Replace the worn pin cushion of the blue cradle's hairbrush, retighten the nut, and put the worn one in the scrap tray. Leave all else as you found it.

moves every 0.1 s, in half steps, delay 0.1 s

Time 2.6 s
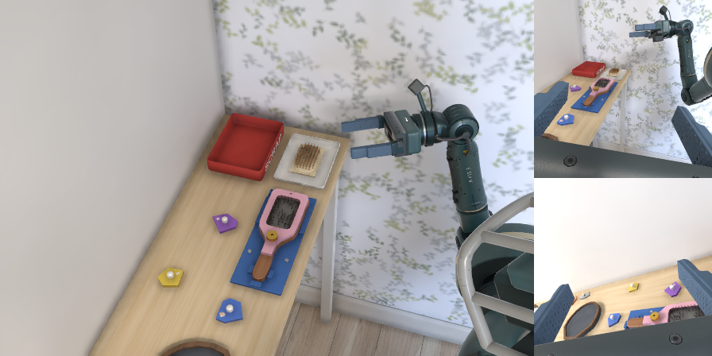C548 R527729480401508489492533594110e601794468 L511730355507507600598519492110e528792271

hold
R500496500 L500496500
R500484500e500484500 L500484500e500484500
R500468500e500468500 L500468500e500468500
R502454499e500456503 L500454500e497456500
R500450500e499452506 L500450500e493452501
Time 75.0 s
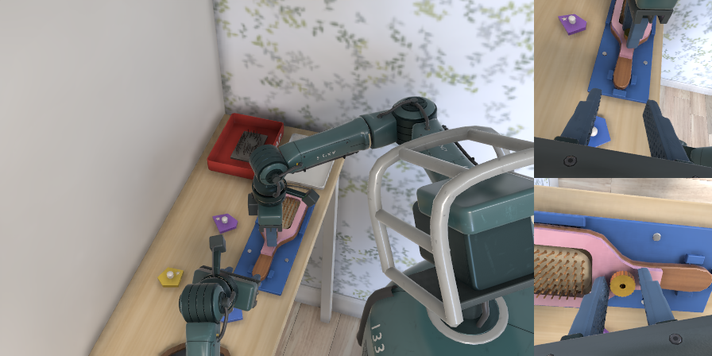C548 R490786467500600500492500400025e562726491 L478766429523567571595500469045e469765324

R501500502500604500500
R500500500499616498500
R500500500499620498500
R500500500499620498500
R500500500499618498500
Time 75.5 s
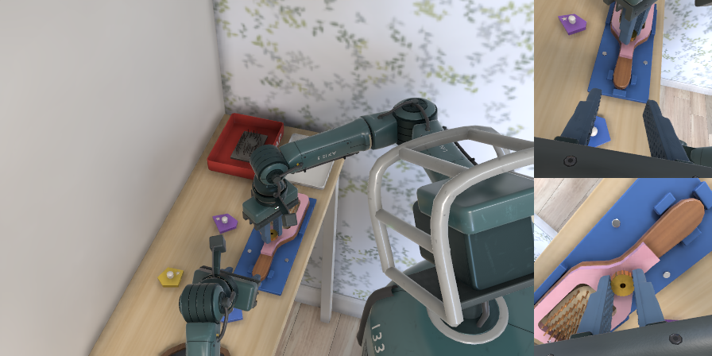C548 R490786467500600500411500454021e562728490 L477766429523567571595500469045e469765324

R500500500499616498500
R500500500499618498500
R500500500500618500500
R500500500500618500500e500502500
R500500500497620500500
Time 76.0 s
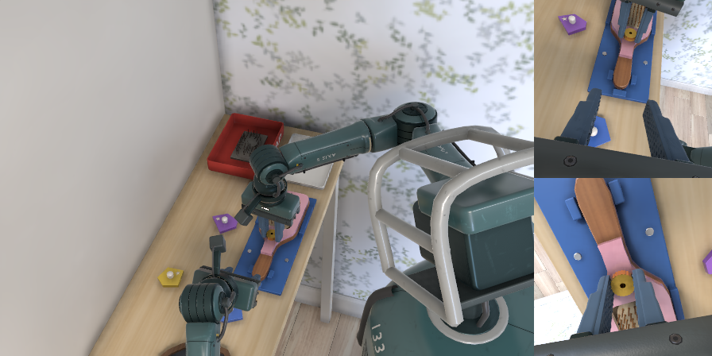C548 R490786467500600501419500559021e562730490 L478766429523567571595500469045e469765324

R500500500497618500500
R500500500499618498500
R500502500499618498500
R500502500499618498500
R500502500499620498500
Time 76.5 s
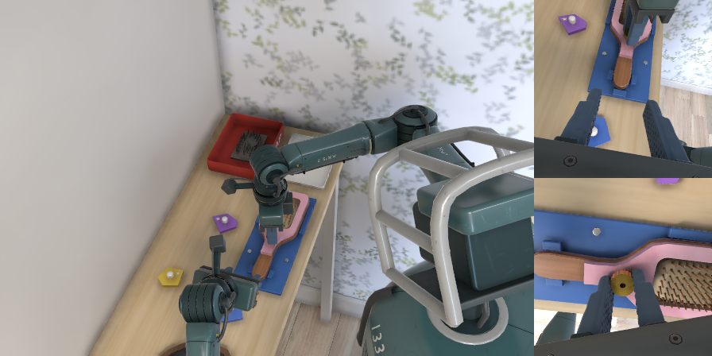C548 R490786467500600500518500598021e562732490 L477766429523567571595500469045e469765324

R500502500499618498500
R500500503497612500500e503500500
R500500503498584501500
R500500503500556500500
R500502503500544500500
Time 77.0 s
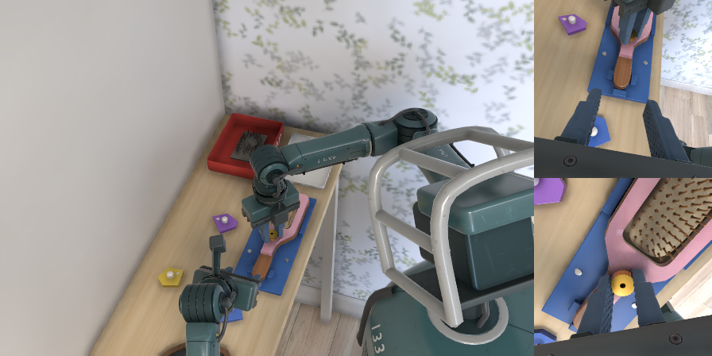C548 R490786467500600500590500543021e562733489 L478766429523567571595500469045e469765324

R500502503500540500500
R500500503500538500500
R500500503500544500500
R500500503500572500500
R501500502499602498500
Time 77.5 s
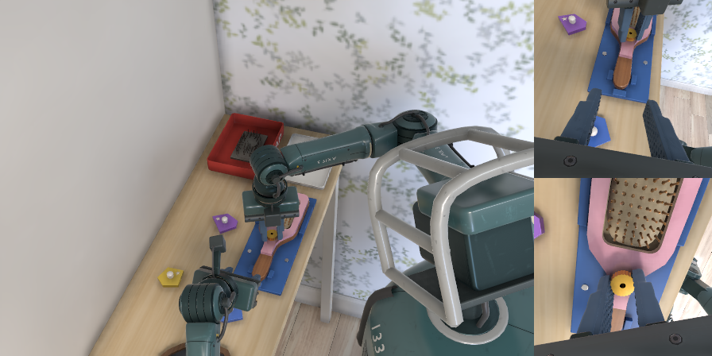C548 R490786467500600500600500500021e562734489 L477766429523567571595500469045e469765324

R501500502499614498500
R500500503499608498500
R501500502500568497500
R501502502502524499500
R501500502500504500500
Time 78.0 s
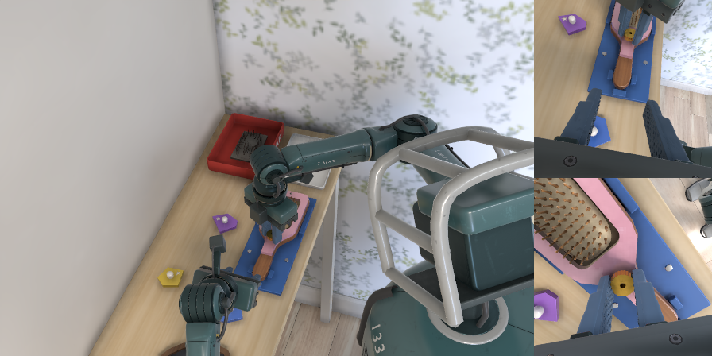C548 R490786467500600500568500427021e562736488 L477766429523567571595500469045e469765324

hold
R501500502500496500511
R501500502500478500500
R500500503500452500500
R500500500500420500500
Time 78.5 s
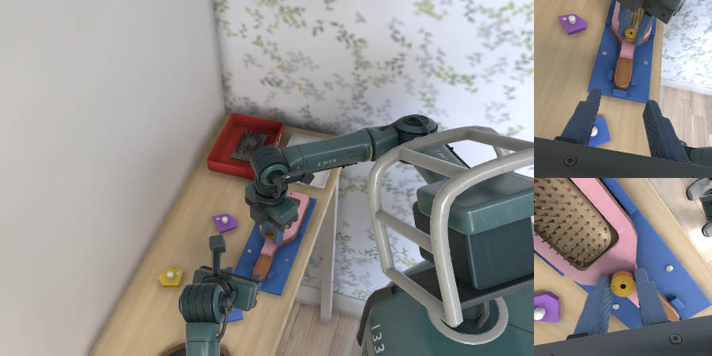C548 R490786467500600500576500435032e563736489 L478766429523567571595500469045e469765324

R500500500500396500500
R500500500500386500500
R500500500501382502500e498484504
R500500500501384502500
R499500498501382502500
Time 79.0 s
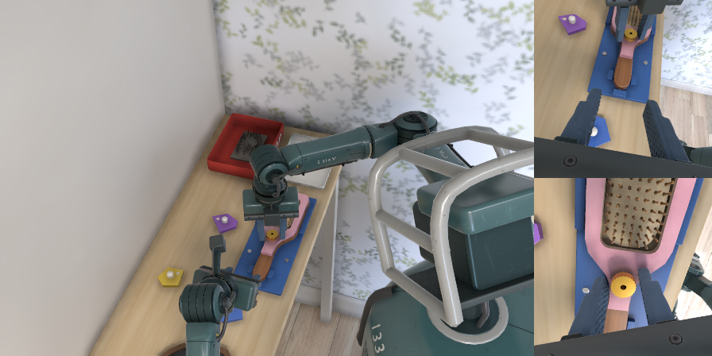C548 R490787467500600500596500530032e562733489 L477766429523567571595500469045e469765324

R499500498501382502500
R500500500501380502500
R500500500500382500500
R500500500500384500500
R500500500501384502500
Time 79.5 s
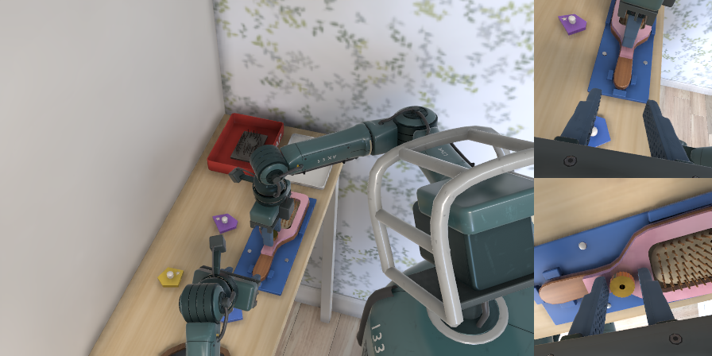C548 R490787467500600500515500599032e562731490 L478766429523567571595500469045e469765324

R500500500501380502500
R500500500501382502500
R500500500500384500500
R500500500500382500500e500488503
R500500500500382500500
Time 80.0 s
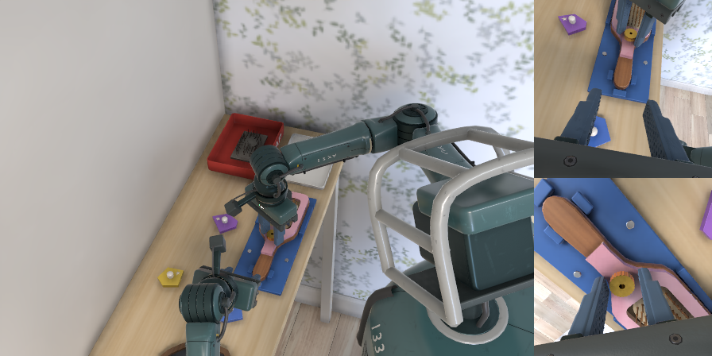C548 R490787467500600500418500557032e562729490 L478766429523567571595500469045e469765324

R500500500501382502500
R500500500501384502500
R500500500500380500500
R500500500500382500500
R500500500501382502500
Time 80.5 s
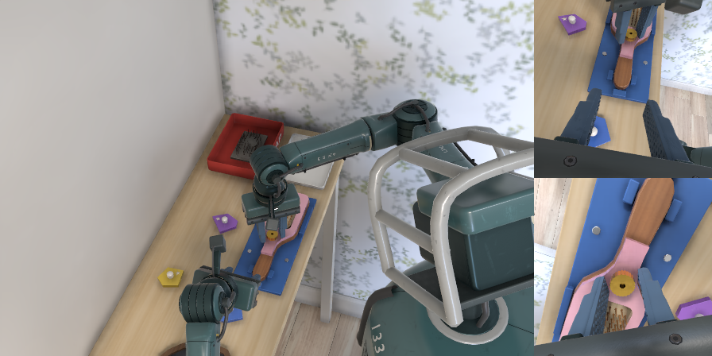C548 R490787467500600500413500450032e562728490 L478766429523567571595500469045e469765324

R500500500501382502500
R500500500500382500500e496488501
R500500500500388500500
R500498500501432502500
R500500500500478500500
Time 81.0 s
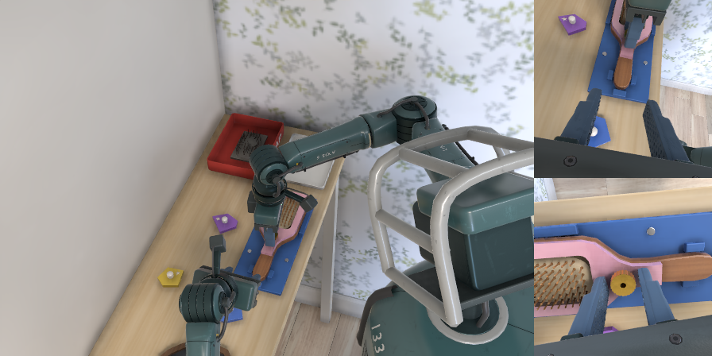C548 R490787467500600500500500400032e562726491 L477766429523567571595500469045e469765324

R500500500
R500500500500500500500
R500500500500504500467
R500500500500522500500
R500500500500546500500
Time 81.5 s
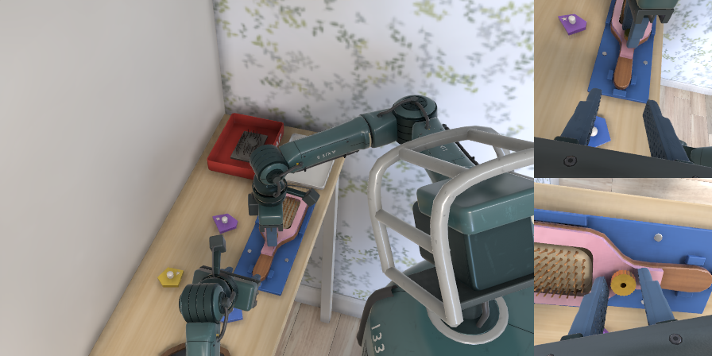C548 R490786467500600500501500400025e562726491 L478766429523567571595500469045e469765324

R500500500500578500500
R500500500499604498500
R500500500499616498500
R500500500499618498500
R500500500499618498500
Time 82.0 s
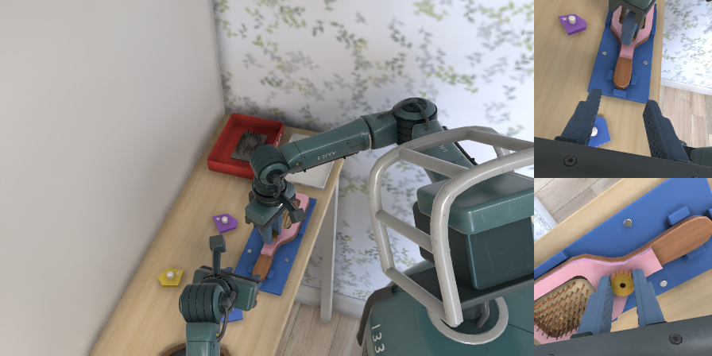C548 R490786467500600500424500435021e562728490 L477766429523567571595500469045e469765324

R500500500499616498500
R500500500499618498500
R500500500499620498500e500500500
R500502500500618500500
R500502500500612500500
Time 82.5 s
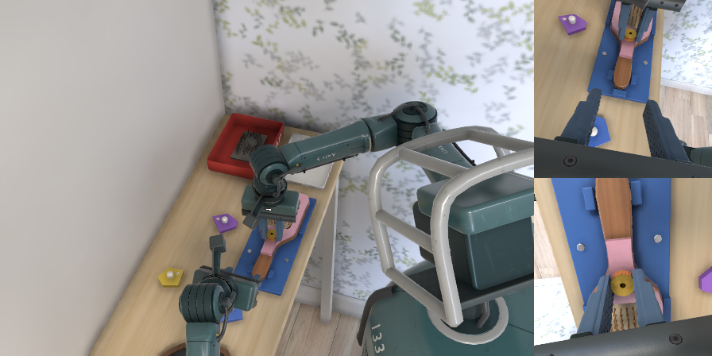C548 R490786467500600500408500540021e562729490 L478766429523567571595500469045e469765324

R500502500499586498500
R500500500497556500500
R500500500498540501500
R500502500500538500500
R500500500499538498500
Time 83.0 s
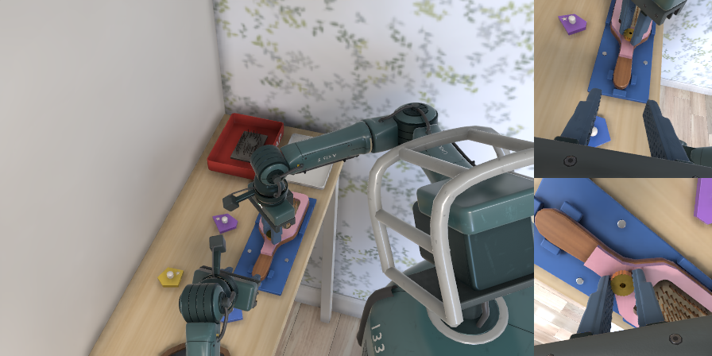C548 R490787467499600500451499587021e562730490 L478766429523567571595500469045e469765324

R500500500499546498500
R500502500499572498500
R500502500497602500500
R500502500497614500500
R498500501499618498500
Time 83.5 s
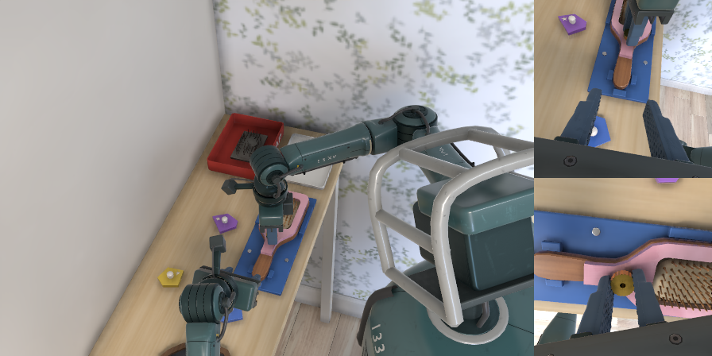C548 R490787467500600500519500598021e562732490 L478766429523567571595500469045e469765324

R498500501499618498500e500502500
R500500503500618500500
R500500503500616500500
R500500503499618498500
R500500503499620498500
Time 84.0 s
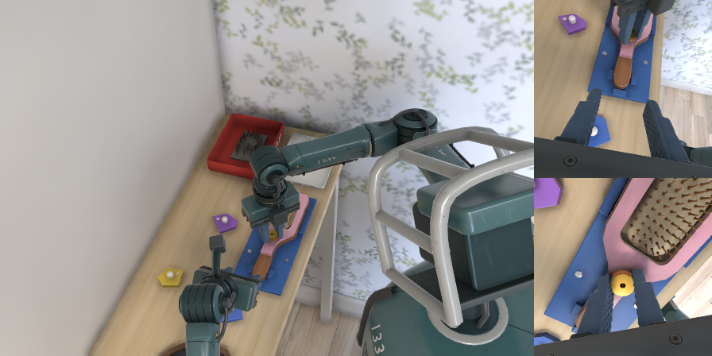C548 R490787467500600500599500515021e562734489 L477766429523567571595500469045e469765324

R501500502500618500500
R501502502500618500500
R501500502499610498500
R500500503499568498500
R501502502499524498500
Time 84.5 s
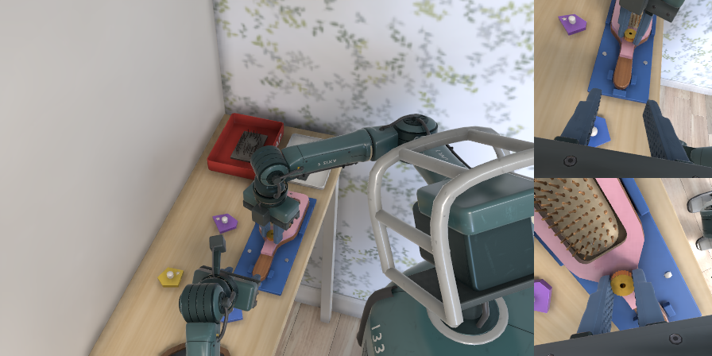C548 R490787467499600500571501430021e562736488 L477766429523567571595500469045e469765324

hold
hold
R501500502499478498510
R501500502500450500500
R500500500500420500500e498486504
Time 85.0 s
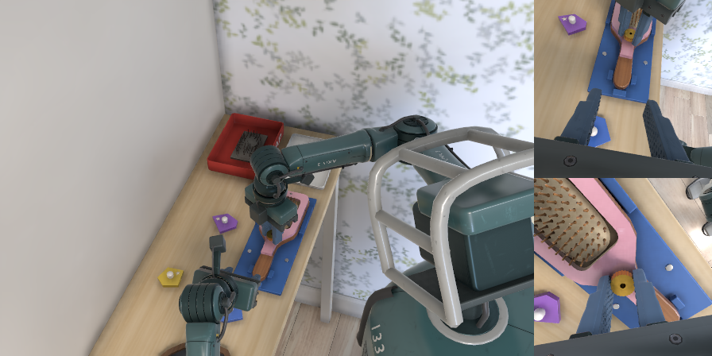C548 R490787467500600500576500435031e563736488 L478766429523567571595500469045e469765325

R500500500500394500500
R500500500501384502500
R500500500501382502500
R500500500501382502500
R499500498500382500500
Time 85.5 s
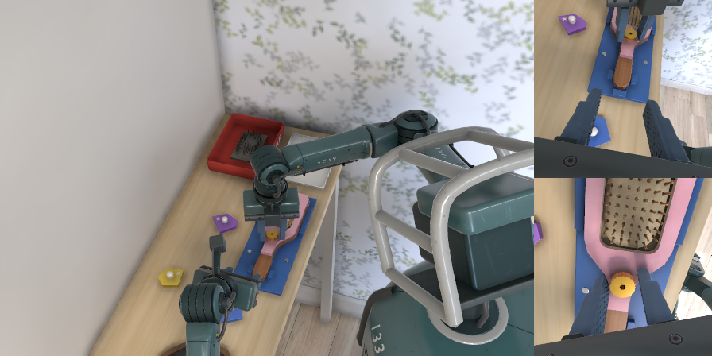C548 R490787467500600500595500530031e563733489 L478766429523567571595500469045e469765325

R499500498500380500500
R500500500501382502500
R500500500501382502500
R500500500501382502500e500486503
R500500500501384502500
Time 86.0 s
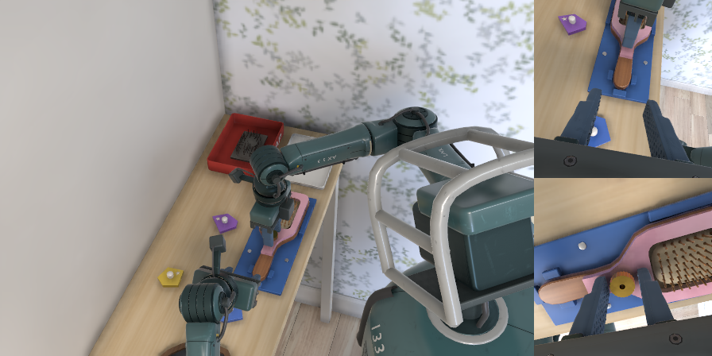C548 R490787467500600500514500599031e562731490 L478766429523567571595500469045e469765324

R500498500500382500500
R500500500500382500500
R500500500500382500500
R500500500501382502500
R500500500501382502500
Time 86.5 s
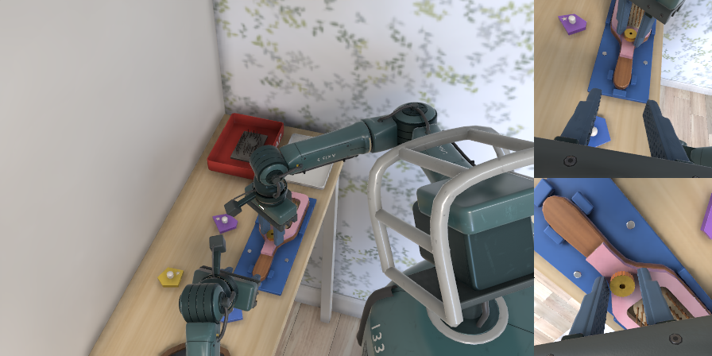C548 R490787467500600500417500556031e562729490 L478766429523567571595500469045e469765324

R500500500501382502500
R500500500500382500500
R500500500500382500500
R500500500500384500500e500488503
R500500500501384502500
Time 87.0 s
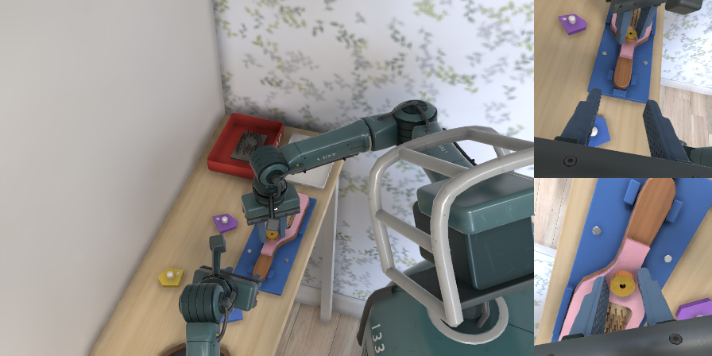C548 R490787467500600500420500440031e562727490 L477766429523567571595500469045e469765324

R500500500501382502500
R500500500500382500500
R500500500500390500500
R500500500501432502500
hold
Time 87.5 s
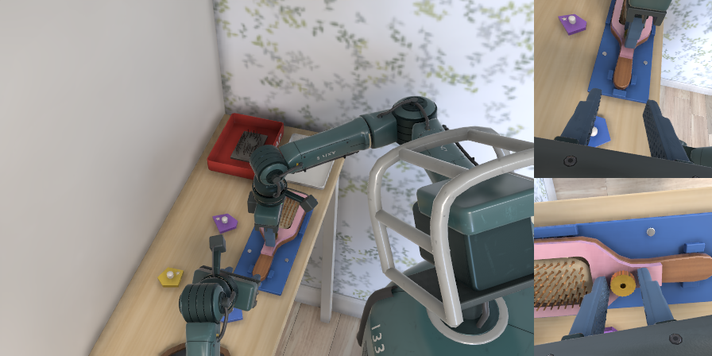C548 R490787467500600500500500400031e562726491 L477766429523567571595500469045e469765325

hold
hold
R500500500499522498468
R500500500499548498500
R500500500500580500500
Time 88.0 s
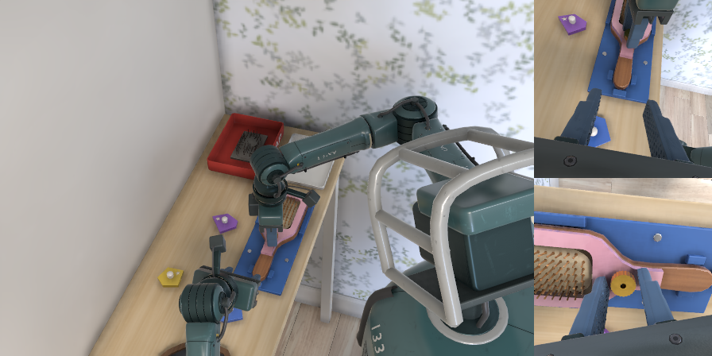C548 R490787467500600500492500400024e562727491 L478766429523567571595500469045e469765325

R500500500500604500500
R500500500499614498500
R500500500499618498500e500500500
R500500500499620498500
R500500500499618498500
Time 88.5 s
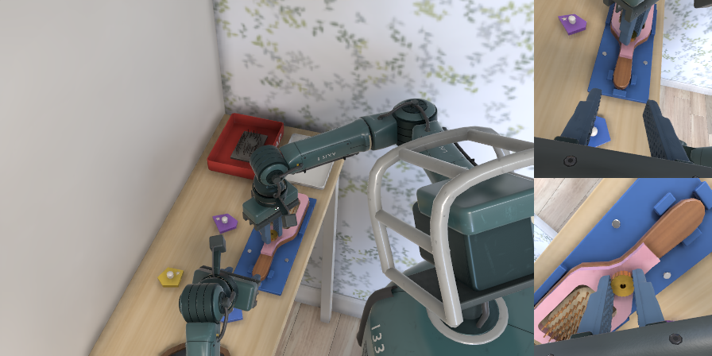C548 R490787467500600500411500453021e562728490 L477766429523567571595500469045e469765324

R500500500499616498500
R500500500499618498500
R500500500499618498500
R500500500500612500500
R500500500500584500500
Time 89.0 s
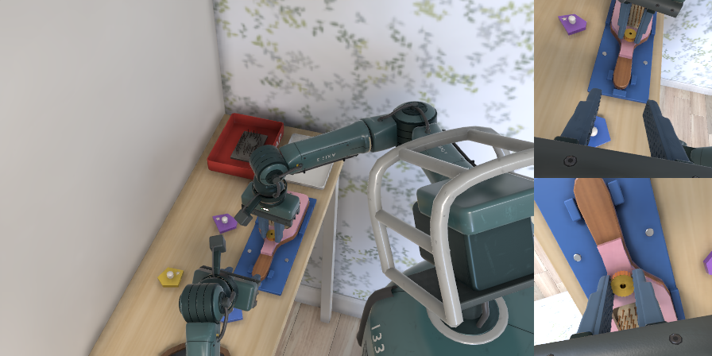C548 R490787467500600500419500559021e562730490 L477766429523567571595500469045e469765324

R500500500499554498500
R500500500499542498500
R500500500500540500500
R500502500500538500500
R500500500500544500500
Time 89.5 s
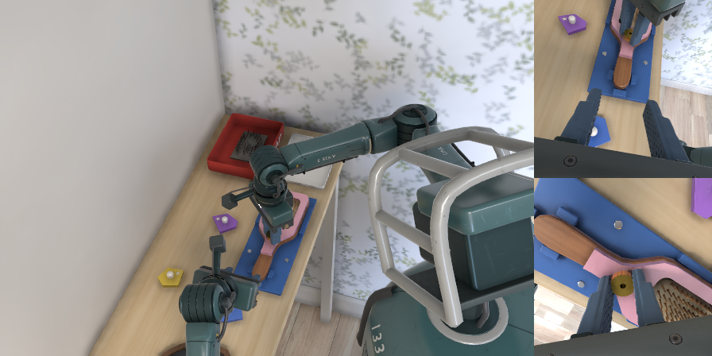C548 R490787467500600500458500591021e562731490 L478766429523567571595500469045e469765324

R500500500499572498500e500498500
R500500500499600498500
R500502500497614500500
R500502500497616500500
R501500502499618498500
